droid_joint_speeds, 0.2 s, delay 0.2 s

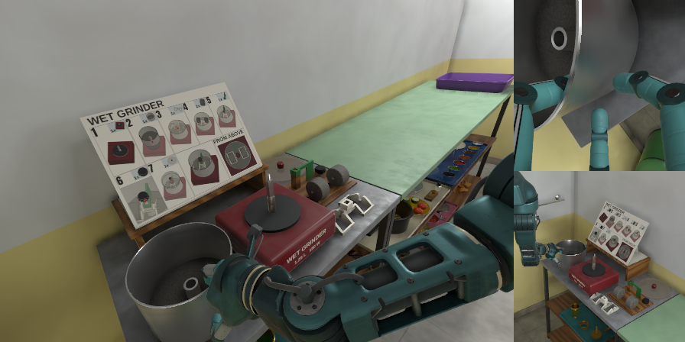R joints -84 23 50 -85 -46 -81, 279 518 91, 47 34 -81, -66 -48 -58, 36, tips 0 -25 152, 21 12 153, -25 15 152. Torso joints 810. Base. Camera -19 478 514, 86 -16 -49, -25 -96 -12

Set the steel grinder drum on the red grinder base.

[0.00, 0.00, 0.00, -0.01, 0.00, 0.01, 0.83, 0.000, -0.018, 0.001, -0.014, -0.008, 0.000, 0.013, -0.007, 0.000, 0.000, 0.000, 0.000, 0.00]
